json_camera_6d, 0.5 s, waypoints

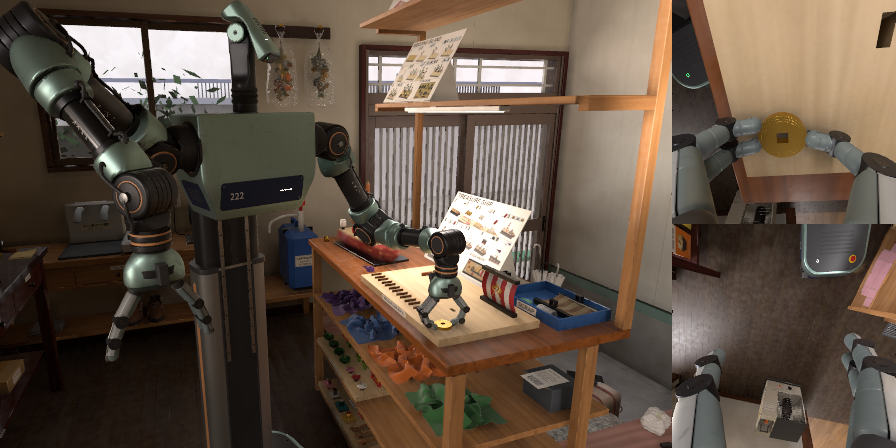R -280 181 754, 1 97 24, 78 -16 60, 126, tips 0 -75 146, 12 74 147, -12 74 147. L 290 277 1264, 1 97 23, 98 -6 21, 42, tips 0 30 129, 12 -30 131, -12 -30 131. Base. Camera 593, -1 -97 -24
{"right": {"position": [-0.280, 0.181, 0.754], "rotation": [-0.623, -0.180, 0.762, 0.782, -0.156, 0.603], "gripper": 0.126, "thumb": [0.000, -0.075, 0.146], "index": [0.012, 0.074, 0.147], "middle": [-0.012, 0.074, 0.147]}, "left": {"position": [0.290, 0.277, 1.264], "rotation": [-0.218, -0.226, 0.949, 0.976, -0.058, 0.210], "gripper": 0.042, "thumb": [0.000, 0.030, 0.129], "index": [0.012, -0.030, 0.131], "middle": [-0.012, -0.030, 0.131]}, "base": [0.000, 0.000, 0.000]}

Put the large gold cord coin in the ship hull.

{"right": {"position": [-0.280, 0.181, 0.754], "rotation": [-0.623, -0.180, 0.761, 0.782, -0.156, 0.603], "gripper": 0.126, "thumb": [0.000, -0.075, 0.146], "index": [0.012, 0.074, 0.147], "middle": [-0.012, 0.074, 0.147]}, "left": {"position": [0.278, 0.242, 1.259], "rotation": [-0.168, -0.232, 0.958, 0.986, -0.042, 0.163], "gripper": 0.027, "thumb": [0.000, 0.028, 0.129], "index": [0.012, -0.029, 0.131], "middle": [-0.012, -0.028, 0.130]}, "base": [0.000, 0.000, 0.000]}
